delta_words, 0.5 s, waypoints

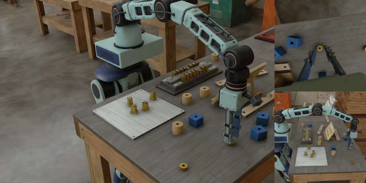R 276 669 904, 0 100 0, -68 0 -74, 35. Base. Camera 704, -3 47 88, 100 7 0

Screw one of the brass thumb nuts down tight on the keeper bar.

R right 2 down 19 away 2 ccw 8 B500500500
